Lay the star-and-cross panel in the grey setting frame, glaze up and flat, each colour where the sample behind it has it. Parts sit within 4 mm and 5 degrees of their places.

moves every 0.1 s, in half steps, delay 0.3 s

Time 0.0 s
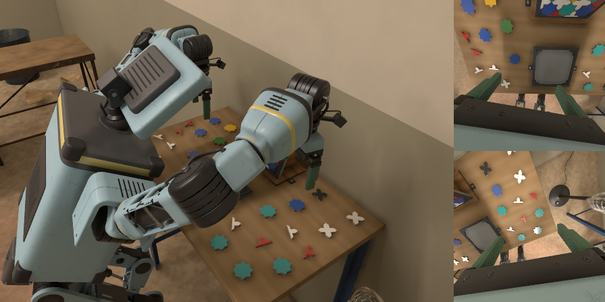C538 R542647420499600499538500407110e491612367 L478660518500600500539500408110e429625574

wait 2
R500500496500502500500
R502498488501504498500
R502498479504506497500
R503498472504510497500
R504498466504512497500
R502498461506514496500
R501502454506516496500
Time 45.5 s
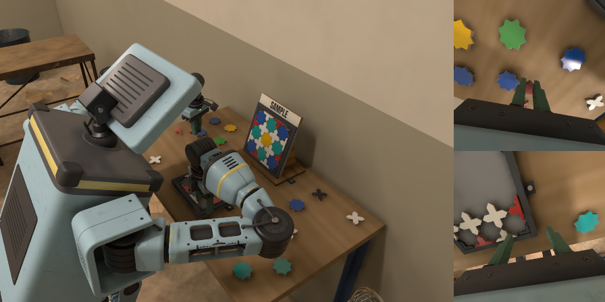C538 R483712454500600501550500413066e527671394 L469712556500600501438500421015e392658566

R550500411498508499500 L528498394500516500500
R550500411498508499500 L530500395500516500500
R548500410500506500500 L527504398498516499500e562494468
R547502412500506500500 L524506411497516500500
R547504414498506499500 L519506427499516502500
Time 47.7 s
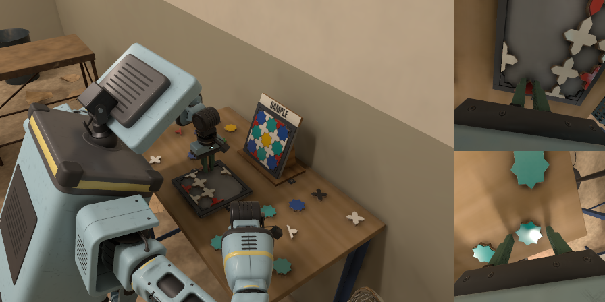C538 R511720402500600500537500407066e506669325 L483717506500600500418500442015e422658552

hold
L500498500
R500488500500500500495 L500486500
R497474503 L496474502500502500500e493478502
R492462516500502500500 L481470508500512500500
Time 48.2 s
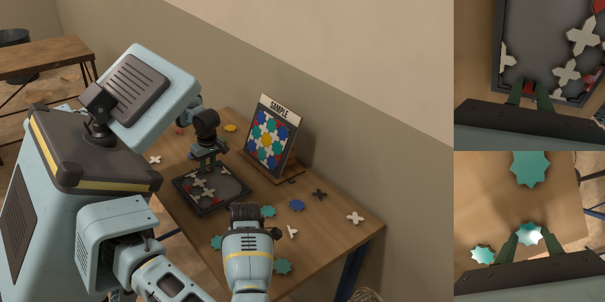C538 R511721402500600500537500407052e506669325 L483719506500600500418500442026e422659552

R485460534500504500500 L461474512500524500504
R473472561499504502500 L441486521500538500500
R465486583499504502500e565510595 L425494529500548500500
R461496595500506500500e563508612 L415500531500558500500
R457500599502506501500e555508615 L412498531500564500500
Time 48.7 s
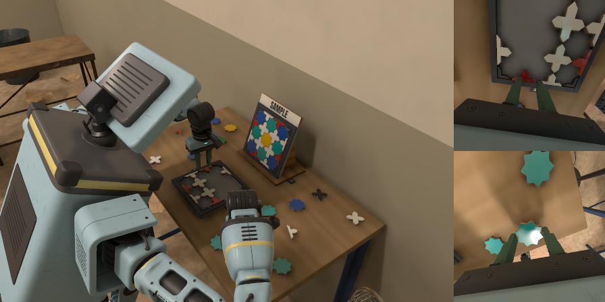C538 R509713407500600500535500406051e509668328 L477712508500600500411500453030e418655554

R454500600502504501500 L411498530500566500500
R456500601500504500500 L409500531500566500500e407504527
R457500599500506500500 L411504533502566501500e408504520
R457500599502506501500 L412506531502566501500e405510515
R457500599502506501500 L424510526500560503500e413512511
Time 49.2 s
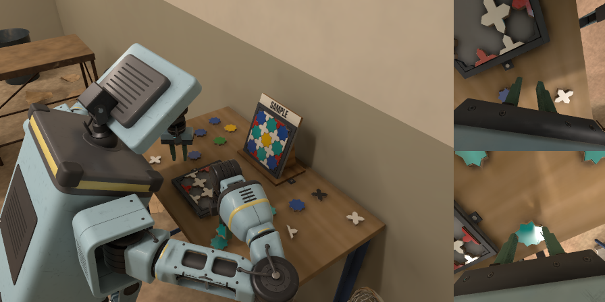C538 R498712433500600500531500405051e525671359 L453712516501600500400501509030e397657565

R457500599 L439514520499550502500
R457500599501504498500 L460516514500536500500
R458500598501506498500 L474512510500524500500
R464502584502506501500 L486506504
R471504570502504501500
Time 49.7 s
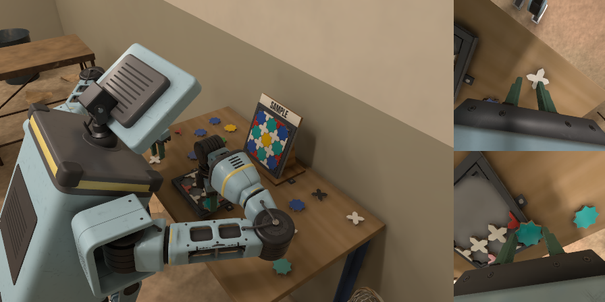C538 R486712460500600499526499403051e527671393 L433715523500600500419500559030e372659568

R481504549503504500500
R487504531
R493502515
R497500503500500500500
hold
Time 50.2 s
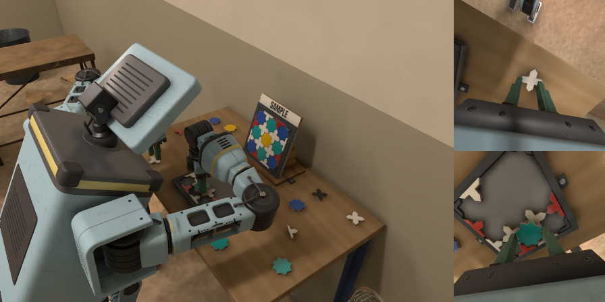C538 R478713479500600500521500402051e521671415 L431716524500600500424500565030e368661568

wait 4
B497500500
B490500500
B485500501
B488500501
hold
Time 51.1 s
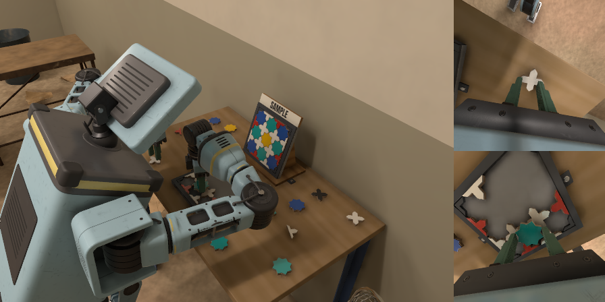C538 R477713480500600500521500402051e519671417 L431716524500600500424500565030e368661568

hold
hold
R500500500
hold
hold
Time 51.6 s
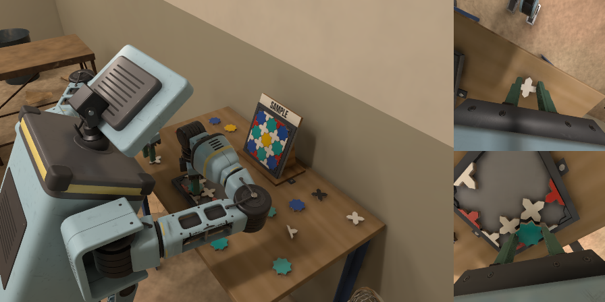C538 R473713478500600500521500402051e516671414 L426716521500600500424500564030e364661565

hold
hold
hold
hold
hold
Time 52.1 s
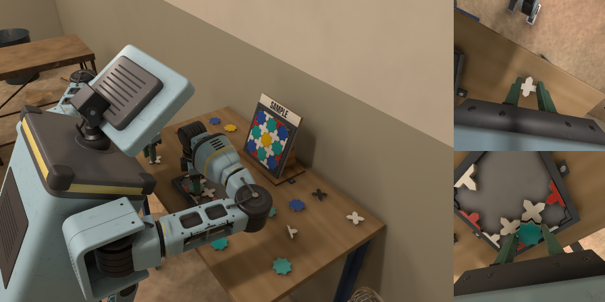C538 R473713478500600500521500402051e516671414 L427716521500600500424500564030e364661565

hold
R500506500 L500512500
R500512500500502500500 L500522500
R500514500 L500526500
R500512500 L500522500500502500500
R500510500 L500514500
R500508500500500500510 L500508500500500500481
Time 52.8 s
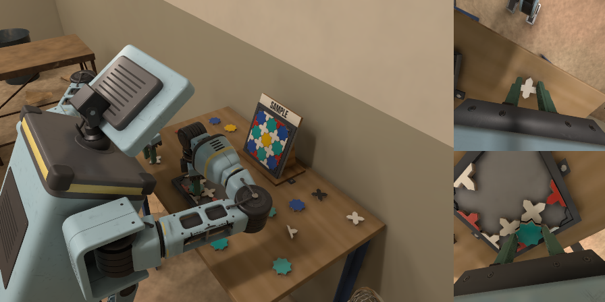C538 R473714478500600500521500402051e516672414 L427718521500600500424500564030e364662566

R500504500500500500509
hold
hold
R500498500 L500498500
R500486500 L500486500500500500495
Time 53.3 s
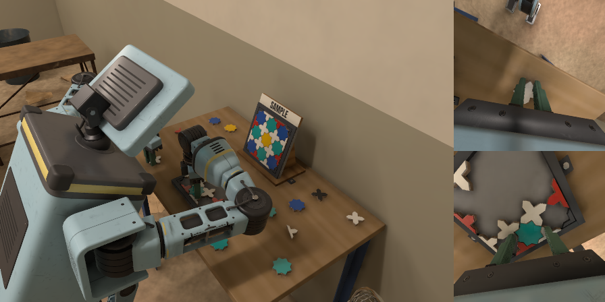C538 R473717478500600500521500402061e516674414 L427722521500600500424500565015e364664566

R500476497 L501472498500498500504
R508478478500494500500 L514460493500490500500
R519486456500488500507e519482458 L529458487500482500500
R528492435500482500500e528482432 L556468476500470500500
R533498423500478500500e527492421 L576484467500458500500
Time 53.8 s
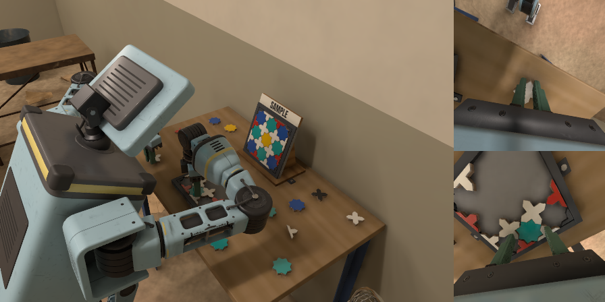C538 R473714477500600500521500402060e516672414 L427719521500600500424500564015e364662566

R535502417500476500500 L589496462500452500500e609482484
R536500413500476500500 L594500458500448500500e610484477
R535500410500476500500 L597500458500444500500e608486470
R536500410497476500500 L597498458500444500500
R536502410497476500500 L596498460498444499500
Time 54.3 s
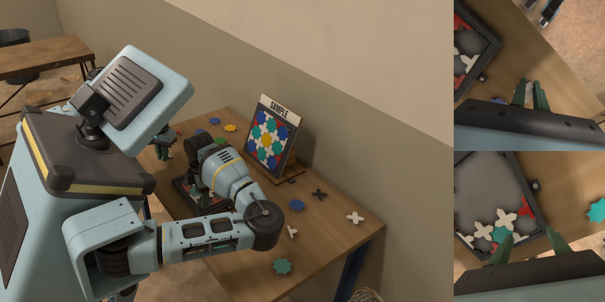C538 R482712458500600501539501408067e523670390 L445712513500600500406500533015e390656562

R536506413500476500500 L594500458500444497500
R531510425500476500500 L595502457501444498500
R523516441498478499500 L594502458500446500500e581492443
R516514459498482499500 L582506467498452499500
R510510475498488499500 L566508474500458497500
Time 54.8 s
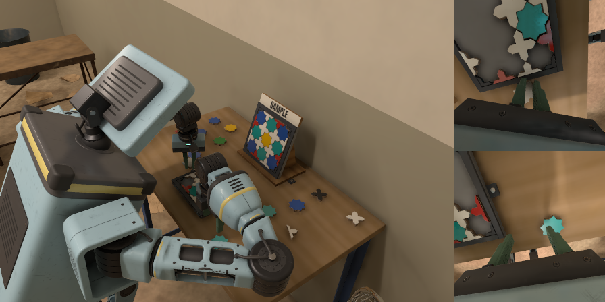C538 R490713436500600501557501418067e523671366 L469712503500600500401500485015e411655553

R505506488 L547508481501470498500
L529506487500482500500
R500500500500500500500 L514504496500490500500
hold
L500500500
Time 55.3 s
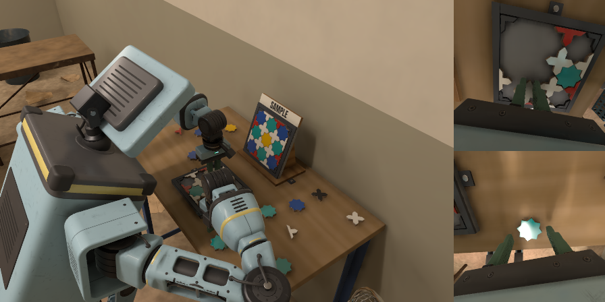C538 R494716425500600500568500427067e520672354 L489713494500600500415500447015e428655540

hold
hold
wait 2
R502512501 L500506500
R502522501 L500512500500502500500
R500522500 L500518500
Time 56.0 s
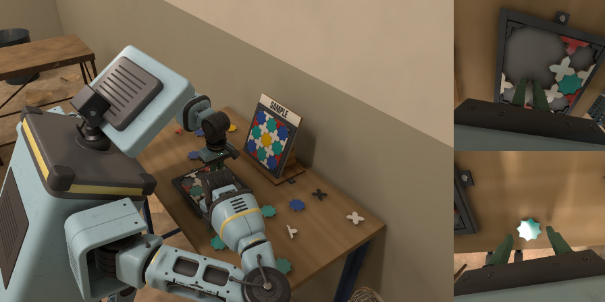C538 R494716425500600500568500427067e520672353 L491714493500600500418500443015e429656539

R500516500 L500520500
R500510500 L500516500
R500506500 L500510500
R500504500
hold
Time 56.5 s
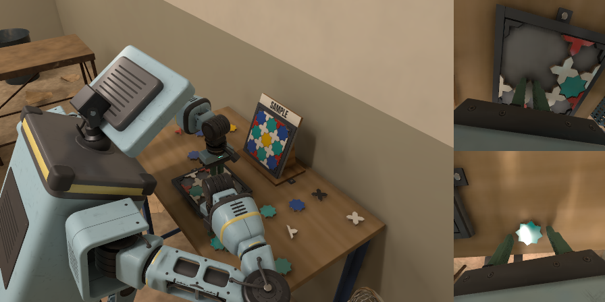C538 R494720425500600500569500427067e520675353 L491717493500600500417500444015e430658539

hold
R500500500500500500481 L499500502500500500511
hold
L500500500
hold
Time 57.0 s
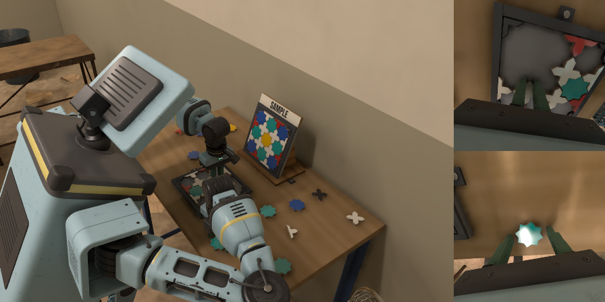C538 R494721426500600500568500427067e520675353 L491719493500600500417500444015e430658539

R500498500 L500498500
R500486500500500500495e500486503 L500486500
R500472503 L499474504500498500500
R496462517500496500500 L495470522500492500500
R489462538499494502500 L487476544500484500540
R484472567499494502500 L482484568500478500540
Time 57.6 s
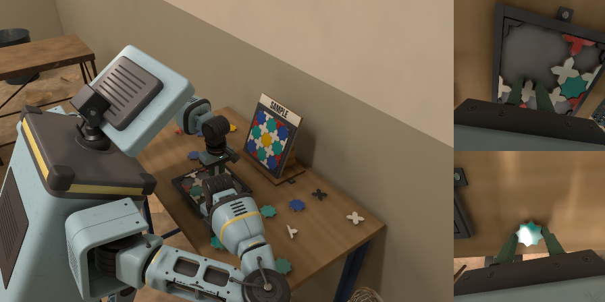C538 R494719426500600500568500427051e520674353 L491716494500600500417500444026e429658539

R479488589500492500500 L480494584500474500537e449494543
R476496602500490500500 L476500595500470500500e447496542
R476498605502490501500 L475500596500470500500e447500539
R475500606503492500500 L474500600500470500500e443502538
R475500606501492498500 L474500600500470500500e444502534
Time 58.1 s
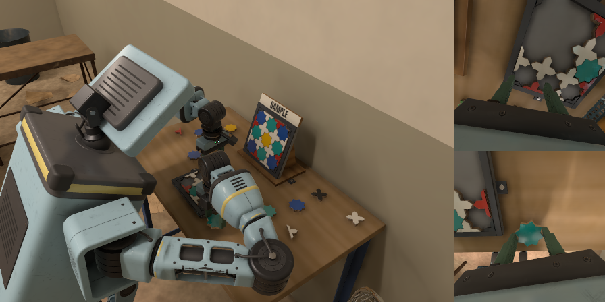C538 R491712442500600499573500432051e524671370 L487712510500600500430500429066e421655546

R475500606501490498500 L474500598500470500500e451500527
R475500609503490500500 L474502600500470500500
R475500609502492501500 L475500599500470500500
R476500605500492500500e458486595 L475500599502470501500
R479504591501490498500 L475502599502470501500
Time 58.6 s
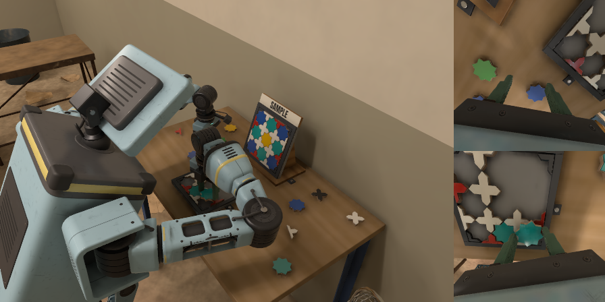C538 R484712471500600499579500438051e521670401 L480712537500600499453500412067e406655556

R484504575503492500500 L475504596500470500500
R489504554503494500500 L478510583500472500500e475502508
R493504533 L482516566500474500500
R499502514 L489514545503478500500
R500502503500498500500 L493514530503484500500
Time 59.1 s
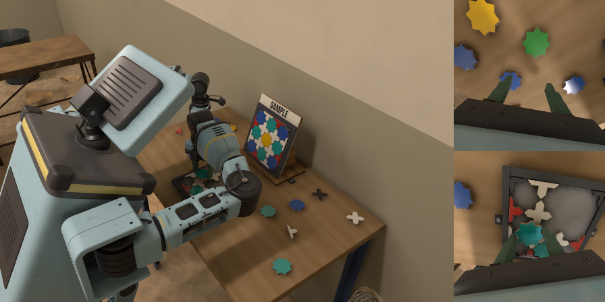C538 R478713496500600499583500444051e510669425 L473713564500600499480499402067e397658561

R500500500
L499502504500498500500
hold
hold
hold
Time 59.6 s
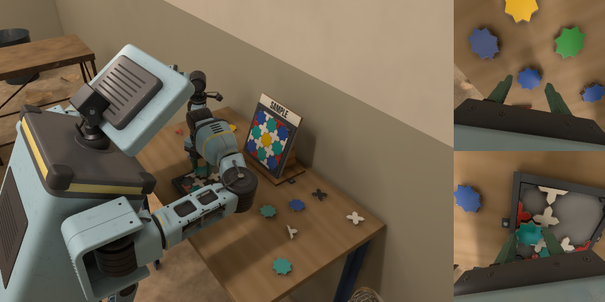C538 R477713498500600500584500446051e508668428 L470716573500600500494500400067e394659561

R502506501 L500510500
R502512501 L502520501
R502516501500502500500 L502522501
R500514500 L501514498
R500510500 L501510498
R500506500 L500508500
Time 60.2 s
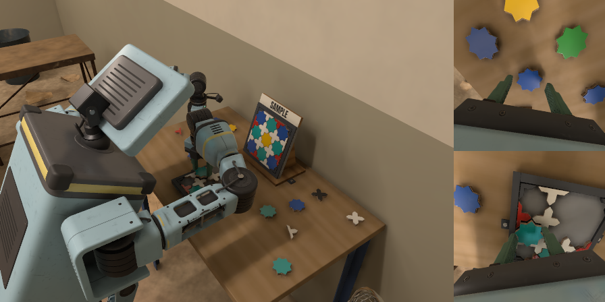C538 R477714499500600500584500446051e508669428 L470718573500600500494500400067e394660561

R500504500
hold
hold
R500500500500500500510 L500500500500500500481
R500500500500500500508
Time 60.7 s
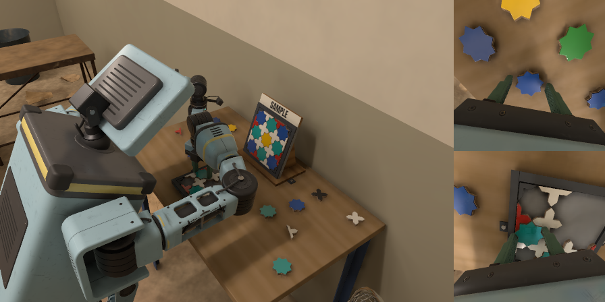C538 R477717499500600500584500445051e508671428 L470721573500600500494500400067e395661561

hold
hold
hold
L500500500500500500495
R500492500 L500492500
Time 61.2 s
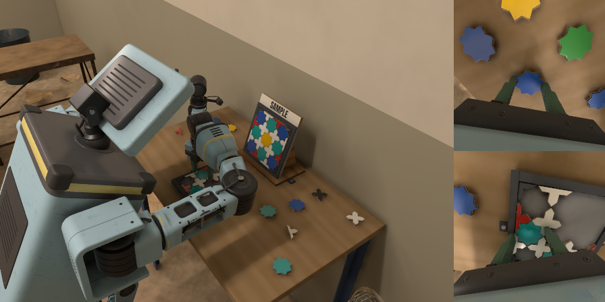C538 R477717499500600500584500445059e508671428 L470721573500600500494500400052e395661561

R500480500 L500480500
R510474490502502501500 L500466490
R529480475502508501500 L503458474500498500500
R550488458500516500471 L505464450500494500500e501476498
R566496448500522500500 L508480424500494500500
R575500440500524500500e539498428 L511492408500494500500
R580500434500524500500 L512496398499492502500
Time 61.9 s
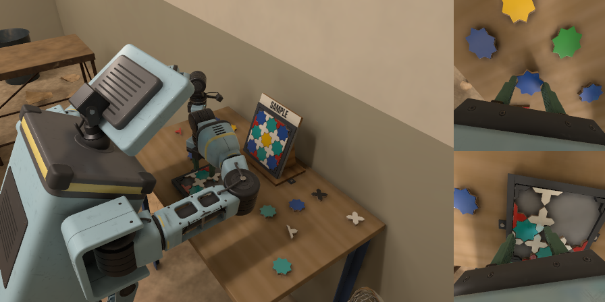C538 R480713496500600500582500443059e510669425 L471715571500600500495500400051e394659561

R583500431498524499500 L511498392499492502500
R583502431497524500500 L511500392500494500500
R582500433499524502500 L513500394498494499500e536490485
R582500433500526500500e513498456 L513502394497492500500e541488479
R583500434500526500500e513498428 L511500392499492502500e544490474
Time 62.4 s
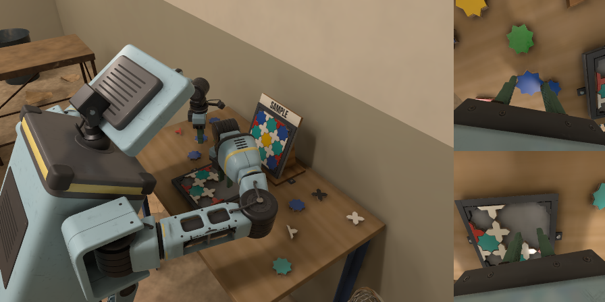C538 R500712480500600500568500427030e520669406 L473712546500600500502500400051e398655560

R583502431500524500500e510498425 L509500395500494500500e549494473
R583498431500524500500e506496430 L511498395500494500500e554490469
R580500434500524500500e503496437 L511500395500492500500
R585502432500524500500 L513500394499492502500
R582502433500524500500 L511498395497494500500
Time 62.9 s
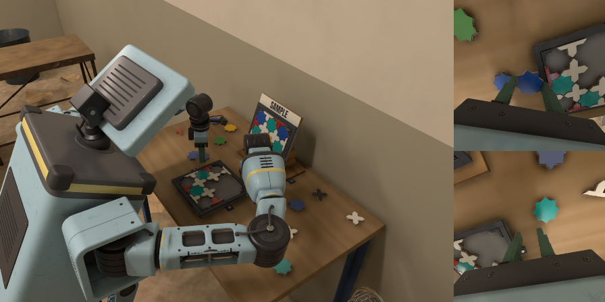C538 R525712459500600500547500412030e524669381 L477712514500600501509501400051e413652552

R575506437498524499500 L511500392498494499500
R563514449498524499500 L511502392500494500500e560492440
R547516461501520498500 L512502404500494500500e554492441
R532516474501516498500 L509502420498492499500e541496451
R517510486498508499500 L506506440498494499500e532500459
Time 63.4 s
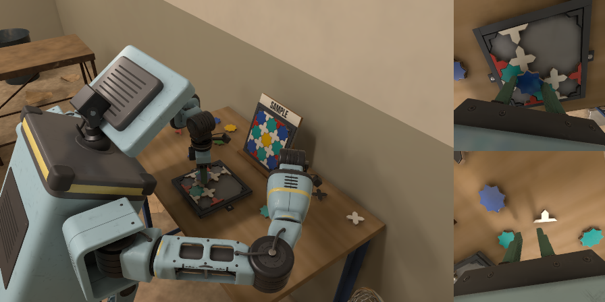C538 R545713443499600500527500404030e524670370 L480712488500600500515500401051e426652542

L503506459500496500500e521502471
R502496501 L503500477e511498483
L500500490
hold
hold
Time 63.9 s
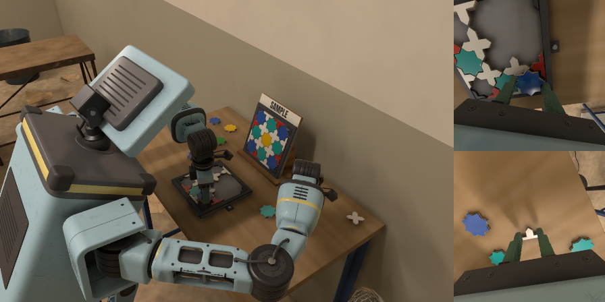C538 R553716437500600500516500401030e523671366 L482713468500600500521500402051e436651529

hold
hold
R500500500500502500500
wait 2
R500510500 L499506502500498500500
R500522500 L499512502
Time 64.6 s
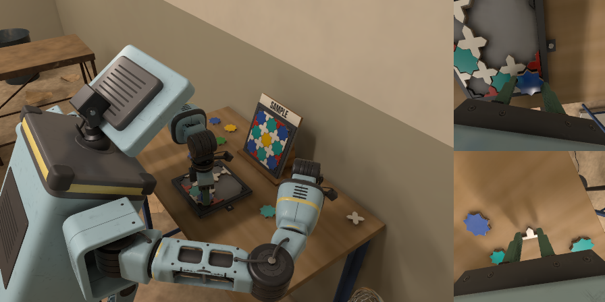C538 R553716437500600500516500401030e523670366 L482713466500600500521500402051e437650528

R500526500 L500514500500498500500
R500522500 L500514500
R500514500 L500512500
R500508500500500500481 L500508500500500500510
L500502500500500500508
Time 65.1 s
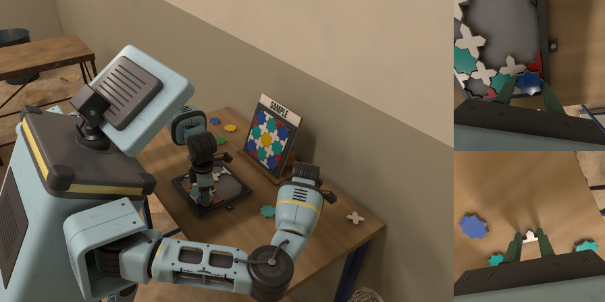C538 R553720437500600500515500401030e523672366 L482715467500600500522500402051e437651528

hold
L500500500
R500498500 L500498500
R500486500500500500495 L500486500
R499472502 L499476504
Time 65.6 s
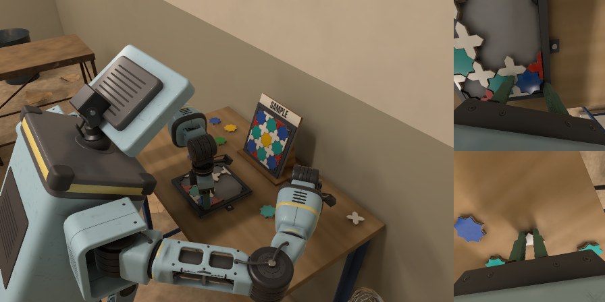C538 R553722437500600500515500401015e523673366 L482717467500600500522500402059e437652528

R493464505500490500500 L491478526
R485464511500476500500 L482486553500500500471
R470470524500462500500 L473494576e450496560
R456480534500452500500 L469498591500502500500e441498565
R448490540500444500500 L465500598e432502566
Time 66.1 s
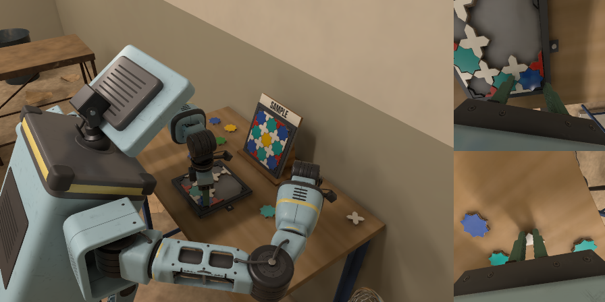C538 R552717437500600500518500402015e523671367 L481713469500600500522500402059e435651530

R443498544500438500500 L464502603e426504564
R442500545500436500500 L463500604e419502560
R441498547500436500500e503494534 L463498604e419502555
R440502544500436500500 L463500604e421508546
R443496547502436501500 L465498606500502500500e416508542
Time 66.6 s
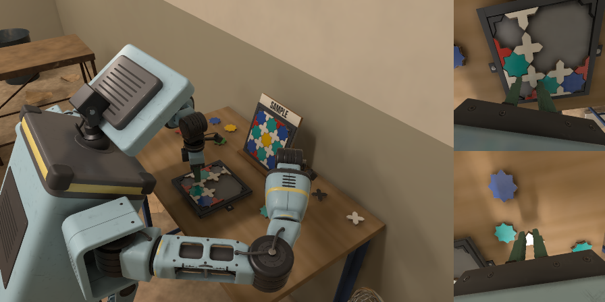C538 R540712446500600500561500421015e524669372 L473712493500600500521500402030e419651548

R442502545499436502500 L463502604e419512535
R442502545500434500500 L462502606502502501500e423508527
R442500545500434500500 L463500607
R443500544500436500500 L466498604
R442502545500436500500 L466500604
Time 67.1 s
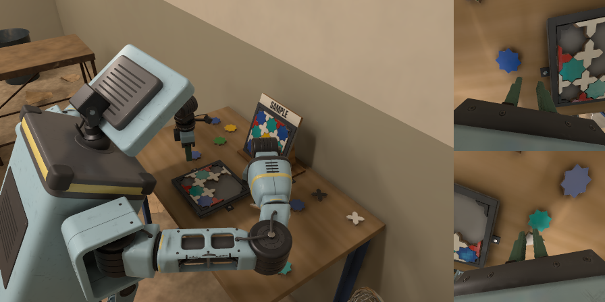C538 R524712459500600500595500470015e524668383 L463712522500600499520499402030e396653560

R443504544503438500500 L463500604
R451506537502444501500 L463502604500502500500e446504505
R459506531500450500500 L464504603
R472506521500466500500 L469510588
R483504514500480500500 L477514569
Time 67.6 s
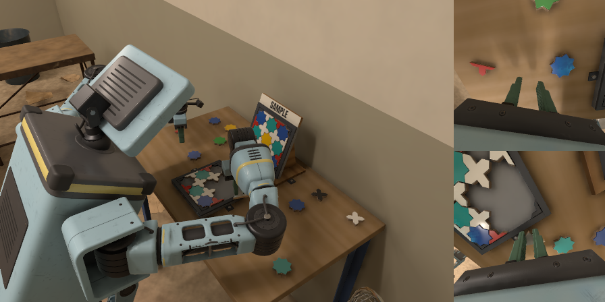C538 R507713472500600500593500536015e522670398 L451712553500600499520499402030e374656565

R492504506500490500500 L483516548
L490512531
L496506515
L499502504
hold
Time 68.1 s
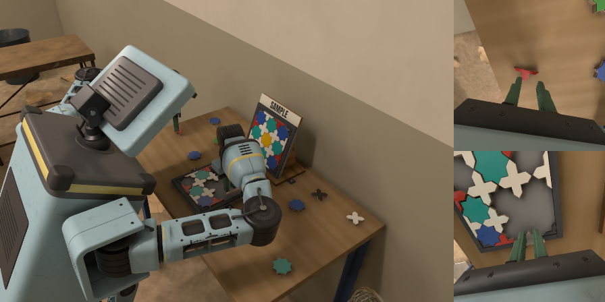C538 R502714477500600500582500557015e521670402 L445715572500600499519499402030e368659565

hold
hold
R498504499 L501512498
R498510499 L503522497
R500518500 L501524498
R500522500 L500520500
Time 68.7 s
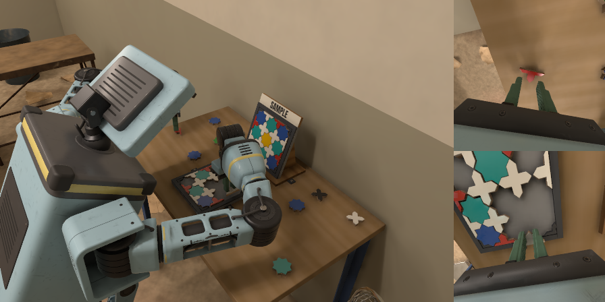C538 R502714477500600500582500557015e521670402 L444716574500600500519500402030e368659565

R500518500 L500516500
R500508500 L500510500
R500502500
hold
R500500500500500500511 L500500500500500500480
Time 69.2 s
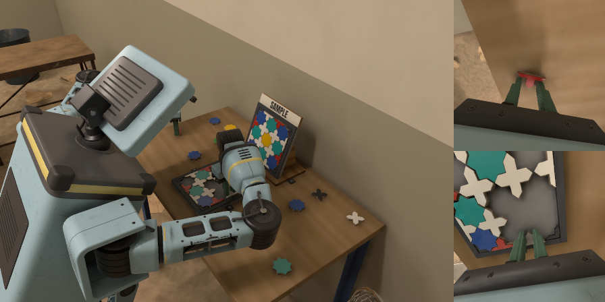C538 R502718476500600500582500557015e521673402 L444722574500600500519500402030e368661566

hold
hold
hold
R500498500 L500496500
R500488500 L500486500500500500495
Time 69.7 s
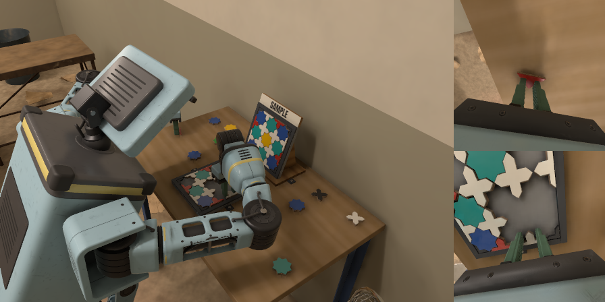C538 R502719476500600500582500557026e521673402 L444722574500600500519500402015e368661566

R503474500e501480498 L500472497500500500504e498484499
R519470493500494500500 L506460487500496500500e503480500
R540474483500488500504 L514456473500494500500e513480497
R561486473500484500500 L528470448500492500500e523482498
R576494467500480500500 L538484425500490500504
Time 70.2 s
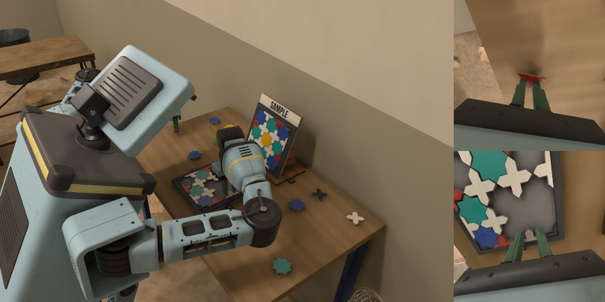C538 R502715476500600500582500557026e521671402 L444718573500600500519500402016e368660566

R586498465500478500500 L543494414500490500500
R590500463501478498500 L545498410500490500504
R593500463501478498500 L547500409500490500500
R592500462500476500500 L547502409499488502500e566486487
R590500463498476499500 L547500409497488500500
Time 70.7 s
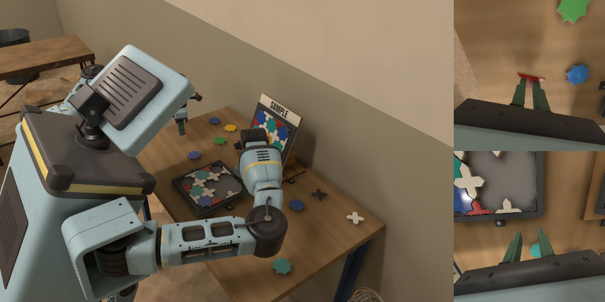C538 R521712468500600500571500571030e523669393 L454712556500600500528500404015e376656565

R593500463500478497500 L547498406498490499500
R592500464501478498500e501490486 L547500406500490500500
R592500462501478498500e502488494 L547502406500490500500
R592500462501478498500e502492501 L548500407498490499500
R590502463501478498500e501490508 L547500409498490499500
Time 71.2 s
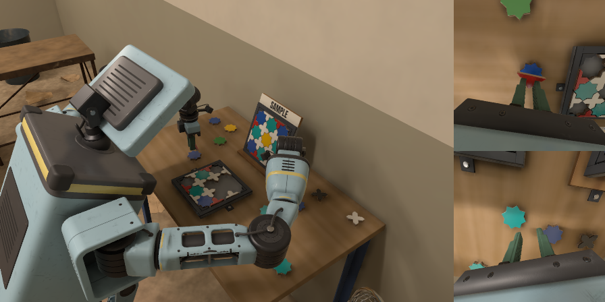C538 R546712458500600500554500584030e524668385 L466712531500600500538500407015e394654561

R592502464498476499500e497494523 L547500409500488500500
R589504465498476499500e496494536 L547500409500488500500
R575514469500478497500 L548500407500490500500
R562516476500480497500 L546502410500490500500
R543514486500484497500 L538502423498490499500e556496445
